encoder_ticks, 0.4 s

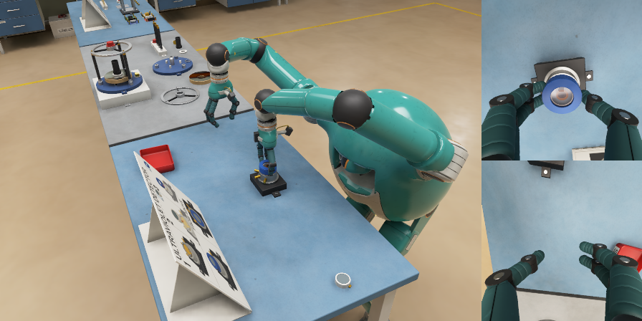R joints 89 117 -34 114 -60 105 -147, 370 -408 166, 0 0 -100, 100 -2 0, 53, tips 0 -35 145, 12 35 146, -12 35 146. L joints 160 15 -100 83 -46 71 155, 352 -186 81, 0 0 -100, 39 92 0, 48, tips 0 35 145, 12 -31 147, -12 -31 147. Torso joints 348. Base. Camera 1011 641 861, -45 -68 -58, -81 59 -5
3063,3384,1656,3341,1365,3240,371,53,0,-35,145,12,35,146,-12,35,146,3874,2215,912,2994,1521,2852,3815,48,0,35,145,12,-31,147,-12,-31,147,348,0,0,2048

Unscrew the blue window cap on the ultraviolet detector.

3063,3383,1657,3340,1364,3241,372,53,0,-36,145,12,35,146,-12,35,146,3819,2221,981,2990,1443,2906,3561,58,0,40,145,12,-36,147,-12,-36,147,347,0,0,2048
